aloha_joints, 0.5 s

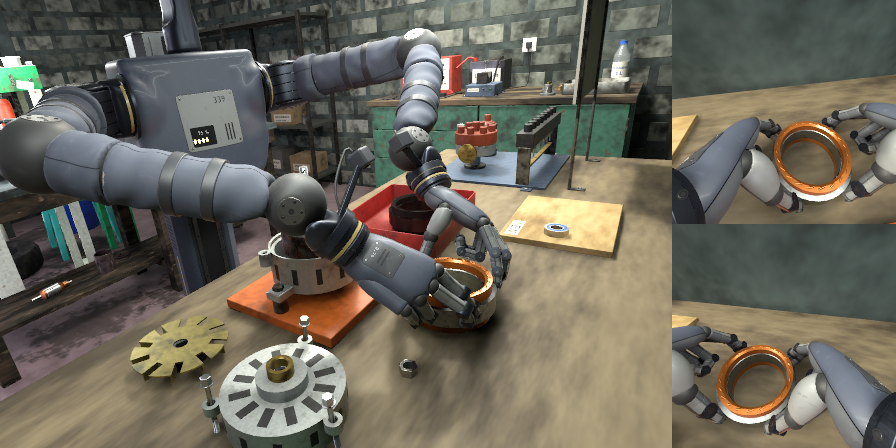R joints 87 20 -104 68 86 -27 58, 690 25 36, -7 55 -83, 99 13 0, 91, tips 11 -6 124, 21 103 124, 6 96 125, -10 40 66, -21 39 60. L joints 101 32 -124 93 42 -38 131, 670 104 36, 23 -50 -84, -91 -41 0, 92, tips 9 7 123, 22 -103 124, 6 -96 125, -10 -40 66, -22 -39 60. Torso joints 608. Camera 1002 -344 345, -75 55 -37, 62 78 -9
[1.767, 0.562, -2.161, 1.629, 0.737, -0.671, 2.283, 0.96, 0.009, 0.007, 0.123, 0.022, -0.103, 0.124, 0.006, -0.096, 0.125, -0.010, -0.040, 0.066, -0.022, -0.039, 0.060, 1.520, 0.345, -1.810, 1.187, 1.495, -0.474, 1.004, 0.95, 0.011, -0.006, 0.124, 0.021, 0.103, 0.124, 0.006, 0.096, 0.125, -0.010, 0.040, 0.066, -0.021, 0.039, 0.060, 0.608]

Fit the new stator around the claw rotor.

[1.750, 0.518, -2.145, 1.593, 0.747, -0.670, 2.282, 0.84, 0.015, -0.016, 0.126, 0.023, -0.087, 0.127, 0.006, -0.087, 0.126, -0.010, -0.040, 0.064, -0.021, -0.039, 0.057, 1.516, 0.310, -1.811, 1.178, 1.475, -0.470, 1.035, 0.84, 0.015, 0.022, 0.125, 0.023, 0.085, 0.127, 0.006, 0.084, 0.125, -0.010, 0.040, 0.063, -0.020, 0.039, 0.057, 0.609]
